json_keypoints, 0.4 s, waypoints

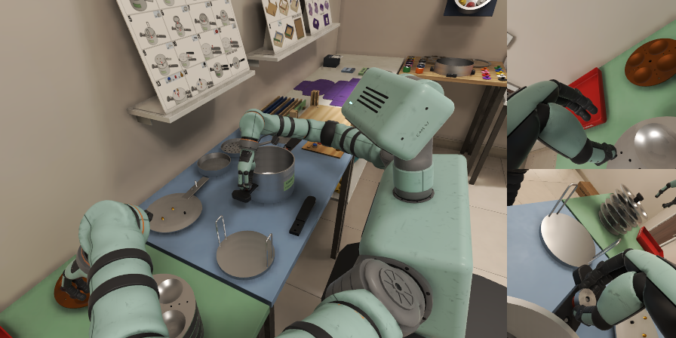R 526 -123 112, -1 0 -100, -10 99 0, 18, tips 11 21 104, 20 51 105, 5 54 106. L 539 388 216, 0 0 -100, -91 -42 0, 44, tips 12 -11 105, 17 -67 105, 3 -68 105. Base. Camera 115 512 685, 43 -71 -56, -87 -49 -5
{"right": {"points": [527.3, -123.5, 231.7, 528.0, -142.5, 111.7, 524.0, -104.3, 111.7], "thumb": [11.2, 21.4, 103.7], "index": [19.7, 51.0, 104.7], "middle": [4.9, 53.9, 105.5]}, "left": {"points": [538.2, 387.7, 336.3, 509.6, 374.4, 216.2, 567.6, 401.4, 216.4], "thumb": [12.1, -10.8, 104.8], "index": [17.5, -67.3, 105.3], "middle": [3.2, -67.5, 105.3]}, "base": [0.0, 0.0, 0.000]}

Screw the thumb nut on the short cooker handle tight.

{"right": {"points": [527.2, -124.3, 232.3, 527.2, -135.4, 112.2, 525.7, -111.6, 112.3], "thumb": [14.3, 31.4, 101.8], "index": [18.9, 46.2, 103.2], "middle": [4.7, 46.5, 102.8]}, "left": {"points": [538.6, 387.9, 336.1, 510.1, 374.7, 216.0, 568.0, 401.7, 216.3], "thumb": [12.2, -10.9, 104.8], "index": [17.4, -66.6, 105.3], "middle": [3.2, -67.6, 105.3]}}
